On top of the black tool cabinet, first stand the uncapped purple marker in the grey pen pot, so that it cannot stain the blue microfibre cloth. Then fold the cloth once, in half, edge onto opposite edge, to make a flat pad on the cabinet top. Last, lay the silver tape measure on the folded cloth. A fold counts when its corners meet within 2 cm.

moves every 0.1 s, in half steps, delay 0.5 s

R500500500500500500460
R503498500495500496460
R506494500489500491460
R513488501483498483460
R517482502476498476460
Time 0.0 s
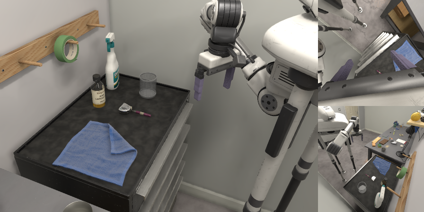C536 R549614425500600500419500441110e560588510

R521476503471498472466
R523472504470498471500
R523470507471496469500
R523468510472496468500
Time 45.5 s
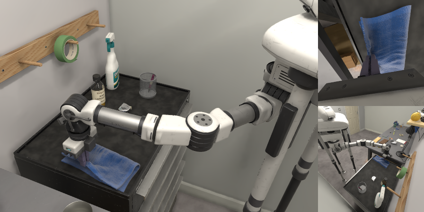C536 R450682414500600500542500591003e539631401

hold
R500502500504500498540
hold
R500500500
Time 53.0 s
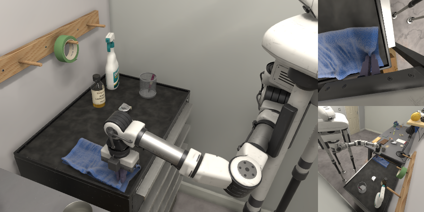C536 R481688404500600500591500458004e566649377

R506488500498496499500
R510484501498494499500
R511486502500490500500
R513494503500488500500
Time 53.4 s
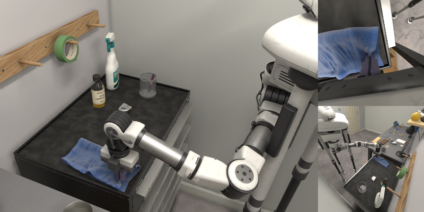C536 R481688403500600500591500458004e565654379

R513502503500490500500e507520501
R510504501500492500500e503526505
R506502500e500520506
hold
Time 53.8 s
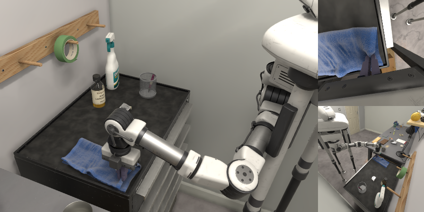C536 R482686404500600500592500460004e565654379

hold
R502500501500500500536
hold
hold
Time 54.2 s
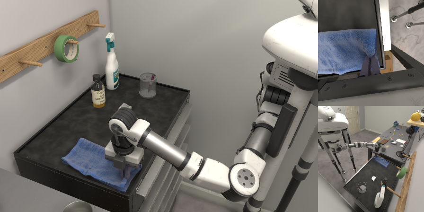C536 R485685404500600500594500467004e566657379

hold
hold
hold
hold
hold
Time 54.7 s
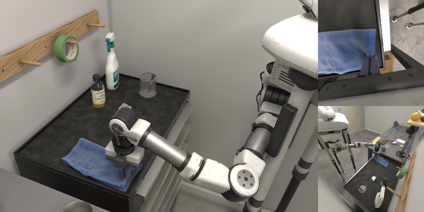C536 R485685404500600500594500467004e566658379

hold
hold
R498492499
R499482502e497476495
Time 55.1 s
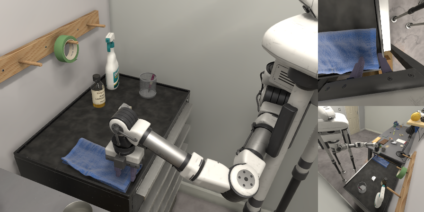C536 R485685404500600500594500467040e566658379

R498470509e495456490
R498462520500500500522e494442489
R496464541e486436495
R493470566e480432501
R489482591e467430514
R489490610e459420523
R489498618501502498500
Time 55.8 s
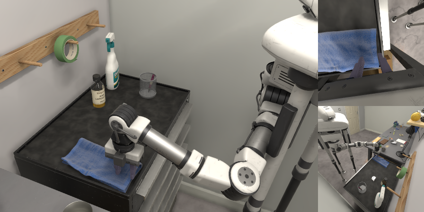C536 R485682405500600500594500467040e566653378

R489500618
R487500621
R485500620e443478556
R487500619500502500500e442480561
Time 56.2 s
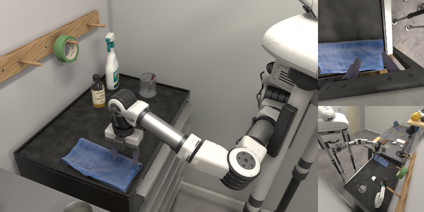C536 R483676417500600500594500467062e562640378

R488500617e444488568
R487498621e444494573
R488504620e446500580
R485496620500502503500e450496581
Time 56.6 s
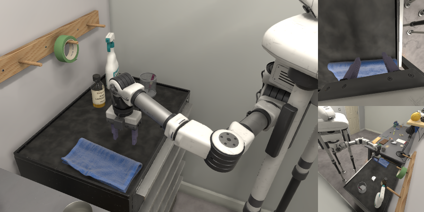C536 R481676441501600500594499466062e551633387

R489502616
R489498607500502500500
R490504590
R492500564
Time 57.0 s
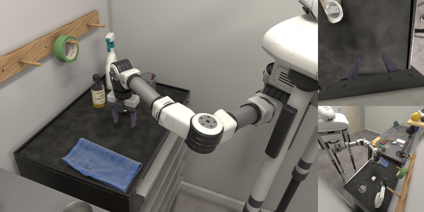C536 R478676465501600500594499466062e539630400

R496500541
R498498520
R499500507
hold
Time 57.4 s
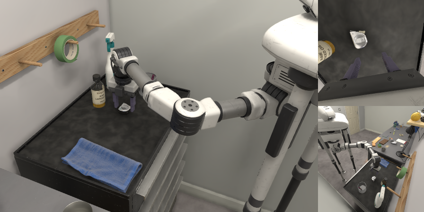C536 R476676486500600500594500465062e530629418

hold
R500510503
R500522506500502500500
R503538508
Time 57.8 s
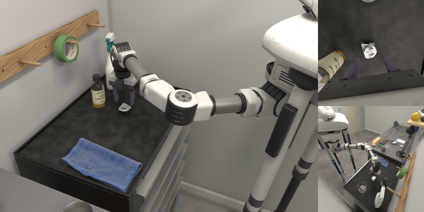C536 R474676498500600500593500464062e527629426

R503546508500504500500
R502546507
R502538504
R500526503
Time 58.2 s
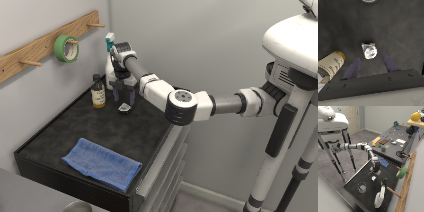C536 R474677499500600500593500464062e527629426

R500516500
hold
hold
R500500500
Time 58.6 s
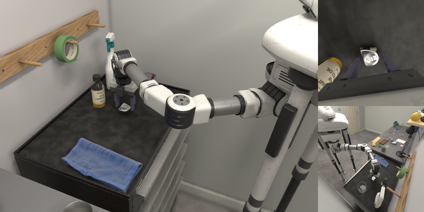C536 R474686500500600500593499462062e526633427

R500500500500500500460
R500500500500500500460
R500500500500500500460
hold
